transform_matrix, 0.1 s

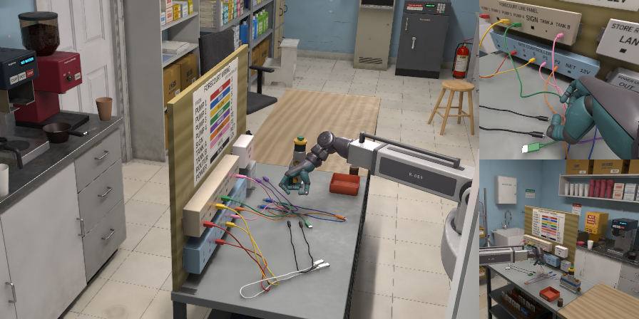R 648 -112 101, -8 48 -87, 99 12 -3, 11, tips 17 27 104, 18 69 105, 6 37 87, -9 31 78, -18 33 70. Base. Camera 367 1699 1028, 24 -89 -40, -96 -27 2
matrix: -0.087 0.993 -0.084 0.648 0.870 0.117 0.479 -0.112 0.485 -0.031 -0.874 0.101; gripper: 0.011; thumb: 0.017 0.027 0.104; index: 0.018 0.069 0.105; middle: 0.006 0.037 0.087; ring: -0.009 0.031 0.078; little: -0.018 0.033 0.070
base: 0.000 0.000 0.000

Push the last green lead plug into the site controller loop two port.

matrix: -0.221 0.962 -0.160 0.630 0.851 0.270 0.449 -0.117 0.476 -0.036 -0.879 0.082; gripper: 0.010; index: 0.018 0.068 0.106; ring: -0.009 0.031 0.077; little: -0.018 0.032 0.069
